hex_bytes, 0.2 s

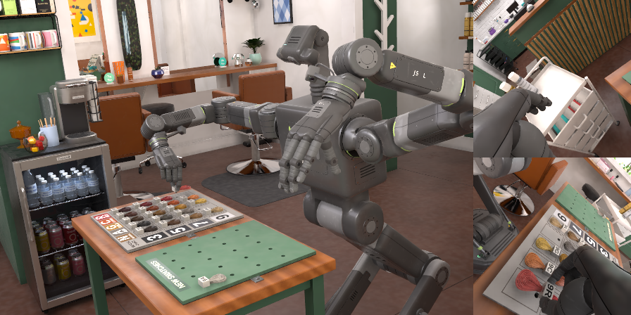R -252 529 1682, 0 100 0, 53 0 -85, 10, tips 15 29 124, 15 62 126, 6 45 63, -10 42 56, -22 42 51. L 111 281 891, 0 100 0, 85 0 53, 96, tips 15 12 123, 21 -106 124, 4 -106 125, -13 -107 122, -28 -104 102. Base. Camera 1430, -2 26 97, 100 8 0

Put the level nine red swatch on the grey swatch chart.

80E7F3860800800800FFF800800800800800800800800800800800800800800800800800800800800800000800800800800800800800800800800800800800800800800800800
